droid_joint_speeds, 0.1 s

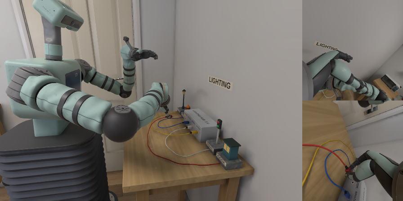R joints 71 45 -60 99 85 -55 -17, 551 -25 926, 45 4 -89, 1 100 5, 3, tips 13 27 104, 14 47 106, 5 38 53. L joints 59 20 -11 126 -148 84 -109, 431 -40 1225, -19 -97 -14, -98 19 0, 81, tips 13 10 103, 18 -89 104, 3 -89 105. Torso joints 229. Base. Camera 365 -728 1248, 13 94 -31, 99 -14 -2

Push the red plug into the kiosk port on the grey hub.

[0.08, -0.39, -0.04, -0.68, 0.12, 0.11, -0.44, 1.00, 0.000, 0.000, 0.000, 0.000, 0.000, 0.000, 0.000, 0.000, 0.000, 0.00, 0.00, 0.00, 0.01, -0.01, 0.00, 0.01, 0.00, 0.000, 0.000, 0.000, 0.000, 0.000, 0.000, 0.000, 0.000, 0.000, 0.000, 0.000, 0.000, 0.00]
